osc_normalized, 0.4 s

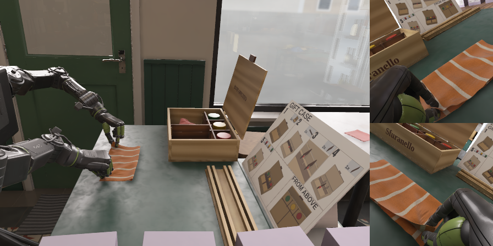R 428 -25 824, 15 31 -94, 92 30 25, 0, tips 15 38 125, 17 53 126, 6 44 66, -10 42 57, -22 41 53. L 431 194 823, 14 -37 -92, -92 29 -26, 0, tips 13 -38 125, 17 -51 125, 6 -44 66, -10 -42 59, -22 -42 52. Base. Camera 614 -832 1347, 9 92 -38, 100 -8 4

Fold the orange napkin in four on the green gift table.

[-0.017, -0.005, 0.009, 0.000, 0.000, 0.000, 0.59, -0.005, -0.086, 0.005, -0.013, 0.090, 0.003, 0.000, -0.008, 0.035, 0.001, -0.008, 0.042, 0.000, -0.008, 0.021, -0.020, 0.003, 0.010, 0.000, 0.000, 0.000, 0.59, -0.003, 0.086, 0.005, -0.007, -0.090, 0.002, 0.000, -0.002, 0.018, 0.001, 0.002, 0.017, 0.001, 0.009, 0.025, 0.000, 0.000, 0.000]
